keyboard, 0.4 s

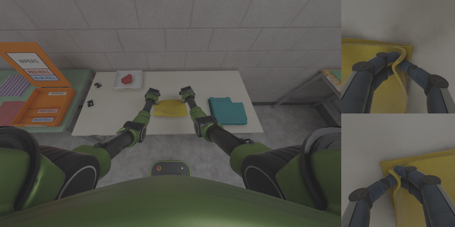R 118 887 601, 1 100 1, 0 1 -100, 0, tips 0 -7 145, 12 2 147, -12 5 147. L -128 886 583, 0 100 1, -4 -1 100, 0, tips 0 9 145, 12 -7 148, -12 -5 147. Base. Head 0 62. Camera 1724, 0 88 47, 100 0 0

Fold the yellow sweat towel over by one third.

R> r1 s1 L> k1
